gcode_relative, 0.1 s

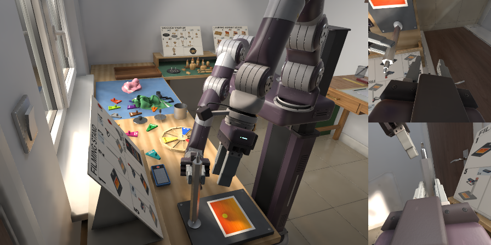R 443 299 208, 29 90 33, 95 -31 -1, 27. L 430 417 318, 31 19 -93, 19 95 25, 44. Base. Camera 651 796 688, -27 -83 -48, -96 29 4

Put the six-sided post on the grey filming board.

T1 G91 G1 X-1.4 Y-0.5 Z-1.5 A0.0 B0.0 C0.0 S0.0
